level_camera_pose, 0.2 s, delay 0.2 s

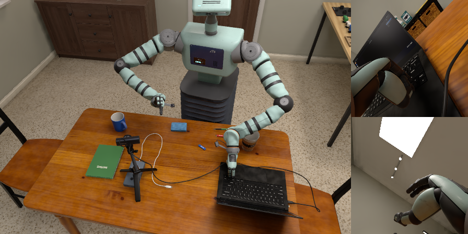R -101 819 912, 8 -1 -100, 2 -100 1, 48, tips 12 9 104, 18 69 105, 3 70 106. L 229 1127 735, -1 97 -26, 4 26 96, 0, tips 18 -37 68, 15 -40 104, 6 -37 63. Base. Camera 1151, -3 69 72, 100 4 0
R475705478508499400502400501048t500500500i500500500m500500500 L557782434499597474504526596000t500500500i500500500m500500500 B500500500

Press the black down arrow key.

R475705478508499400502400501049 L557780434499597474504526597000t501500501i500499501
